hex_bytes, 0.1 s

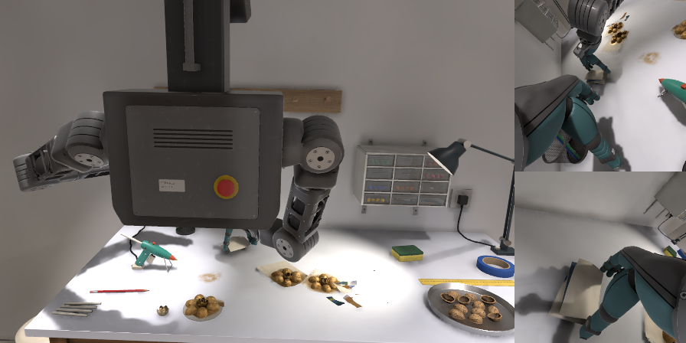R -58 612 1260, 1 100 1, 83 -1 56, 96, tips 15 -9 124, 21 102 125, 4 102 125, -12 103 122. L -333 506 1280, -4 100 1, -100 -4 0, 96, tips 15 11 123, 21 -104 125, 4 -105 125, -12 -105 122. Base. Camera 1395, 0 25 97, 100 -2 0

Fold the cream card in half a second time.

800801839800800800284800800800800800800800800800800800800800800800800800800003800800800800800800800800800800800800800800800
